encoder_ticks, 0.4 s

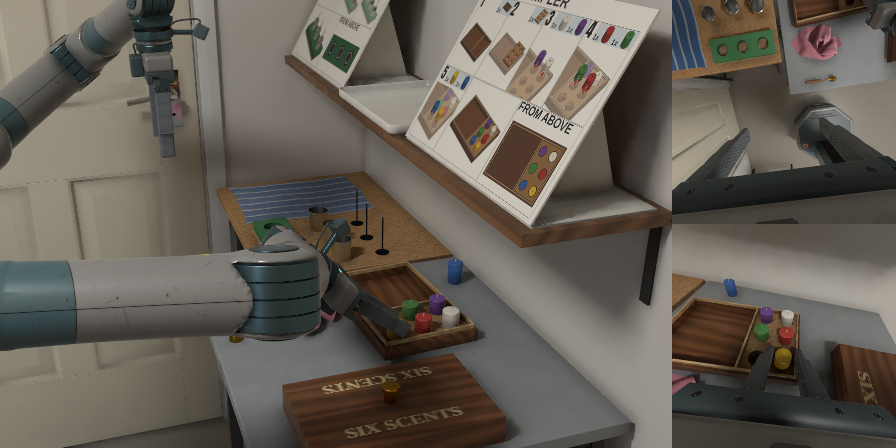R joints 91 16 -108 97 -145 70 -84, 773 2 52, 77 5 -64, 7 -100 0, 38. L joints 110 61 -72 119 118 -115 66, 440 338 315, 0 0 -100, 0 -100 0, 128. Torso joints 572. Base. Camera 324 -1124 751, 27 88 -39, 95 -30 -1
3079,2224,824,3149,400,2840,1093,38,3302,2739,1231,3401,3392,738,2801,128,572,0,0,2048

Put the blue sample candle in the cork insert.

3126,2285,835,3244,454,2855,1066,38,3318,2712,1134,3383,3282,836,2763,52,573,0,0,2048
